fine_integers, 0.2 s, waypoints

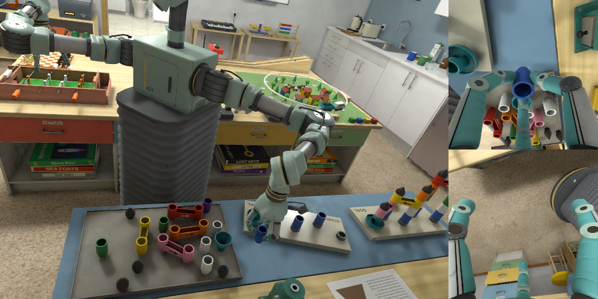R 164 -587 249, 0 0 -100, 0 100 0, 142, tips 0 -82 147, 71 41 147, -71 41 147. L 293 578 120, 1 0 -100, 54 84 0, 25, tips 0 20 146, 17 -11 146, -18 -11 146. Base. Camera 906 669 777, -76 -33 -55, -50 85 17
16386,-58704,24853,-1,-31395,13,14210,0,-8182,14668,7069,4080,14675,-7070,4080,14674,29332,57799,12042,8735,30101,15,2492,0,1984,14594,1746,-1052,14600,-1819,-1080,14579,0,0,0

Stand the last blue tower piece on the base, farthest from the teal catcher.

16394,-58706,24869,-5,-31406,12,14210,0,-8180,14669,7068,4079,14675,-7068,4079,14675,19102,67084,11222,8740,30140,-163,1026,0,-79,13531,-762,432,13019,692,407,13006,-6,9,1
